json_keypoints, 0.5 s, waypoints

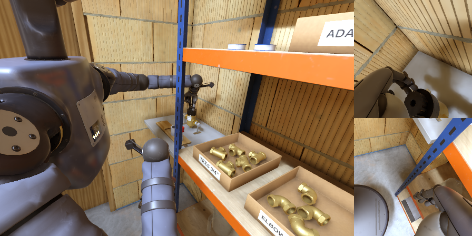R 259 1 902, -32 -21 -92, 55 75 -36, 96, tips 15 -12 123, 21 106 124, 4 106 125, -13 107 122, -28 104 102. L 530 592 1006, 0 -1 -100, 0 -100 1, 49, tips 16 -15 125, 23 -79 126, 7 -79 126, -9 -40 66, -21 -39 60. Base. Camera 271 -409 1374, 14 91 -40, 99 -14 3
{"right": {"points": [297.1, 26.5, 1012.6, 227.3, -42.9, 922.8, 290.7, 44.6, 880.7], "thumb": [15.0, -12.0, 123.1], "index": [21.1, 105.6, 124.2], "middle": [4.0, 106.3, 125.3], "ring": [-12.5, 106.7, 121.6], "little": [-28.2, 104.4, 102.2]}, "left": {"points": [529.5, 592.6, 1126.1, 529.5, 557.3, 1006.2, 529.8, 626.6, 1005.9], "thumb": [15.5, -14.6, 124.6], "index": [23.4, -78.6, 125.8], "middle": [6.6, -79.1, 125.7], "ring": [-9.5, -40.3, 65.7], "little": [-21.1, -39.0, 59.6]}, "base": [0.0, 0.0, 0.000]}

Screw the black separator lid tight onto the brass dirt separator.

{"right": {"points": [296.2, 26.5, 1013.0, 226.5, -42.7, 922.8, 290.3, 44.7, 881.1]}, "left": {"points": [529.2, 592.8, 1125.8, 528.8, 563.6, 1006.0, 529.1, 620.3, 1005.6], "thumb": [15.3, -20.5, 124.6], "index": [23.3, -71.2, 125.8], "middle": [6.5, -71.7, 125.7], "ring": [-9.8, -40.1, 65.3], "little": [-21.2, -39.8, 58.9]}, "base": [0.1, 0.0, 0.000]}
